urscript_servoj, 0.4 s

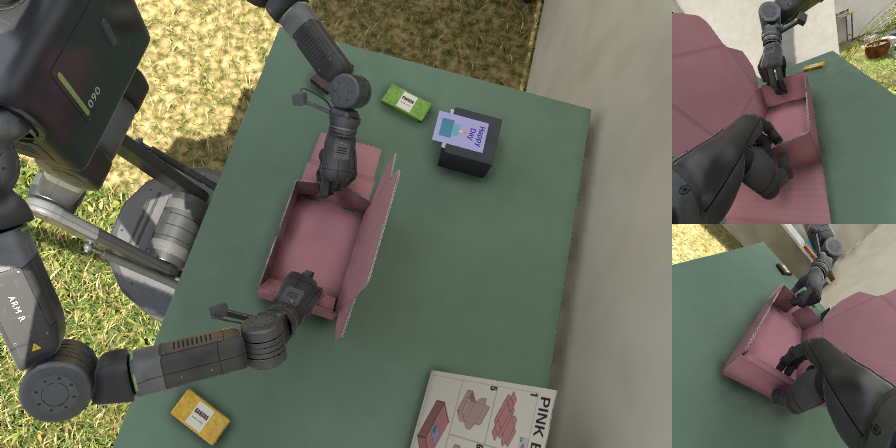R joints 38 46 -55 87 92 -56 -68, 440 -185 55, 10 6 -99, 8 99 7, 26, tips 14 27 125, 24 66 125, 6 69 125, -10 41 67, -21 39 60. L joints 34 34 -55 83 97 -52 -49, 408 62 41, -19 -32 -93, -35 91 -24, 0, tips 18 -40 104, 18 -58 109, 7 -46 63, -10 -42 56, -22 -41 51. Torso joints 378. Base. Camera 544 -383 1153, -7 32 -94, 96 29 3
servoj([0.6641, 0.8035, -0.9647, 1.5178, 1.6080, -0.9768, -1.1897]) # right
rq_move(187) # right
set_thumb([0.014, 0.027, 0.125]) # right
set_index([0.024, 0.066, 0.125]) # right
set_middle([0.006, 0.069, 0.125]) # right
set_ring([-0.010, 0.041, 0.067]) # right
set_little([-0.021, 0.039, 0.060]) # right
servoj([0.5924, 0.5920, -0.9604, 1.4399, 1.6848, -0.9060, -0.8581]) # left
rq_move(255) # left
set_thumb([0.018, -0.040, 0.104]) # left
set_index([0.018, -0.058, 0.109]) # left
set_middle([0.007, -0.046, 0.063]) # left
set_ring([-0.010, -0.042, 0.056]) # left
set_little([-0.022, -0.041, 0.051]) # left
set_torso([0.378])
set_base([0.000, 0.000, 0.0000])

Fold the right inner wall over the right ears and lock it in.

servoj([0.6091, 0.8270, -0.9490, 1.5506, 1.5885, -0.8915, -1.2431]) # right
rq_move(252) # right
set_thumb([0.019, 0.060, 0.111]) # right
set_index([0.022, 0.051, 0.120]) # right
set_middle([0.006, 0.054, 0.119]) # right
set_ring([-0.010, 0.041, 0.064]) # right
set_little([-0.021, 0.039, 0.058]) # right
servoj([0.5822, 0.5846, -0.9678, 1.4181, 1.6957, -0.9235, -0.8453]) # left
set_thumb([0.018, -0.041, 0.104]) # left
set_index([0.018, -0.057, 0.109]) # left
set_middle([0.007, -0.047, 0.063]) # left
set_ring([-0.010, -0.042, 0.057]) # left
